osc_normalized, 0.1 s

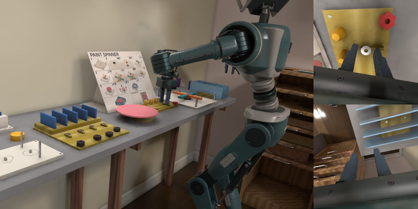R 283 -382 179, 0 0 -100, 100 0 0, 33. L 417 140 31, 0 0 -100, -97 26 0, 34. Base. Camera -350 1370 389, 53 -81 -25, -81 -57 10

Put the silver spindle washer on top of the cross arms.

[0.000, 0.000, 0.000, 0.000, 0.000, 0.000, 0.40, 0.000, 0.000, 0.000, 0.000, 0.000, 0.000, 0.81, 0.000, 0.000, 0.000]
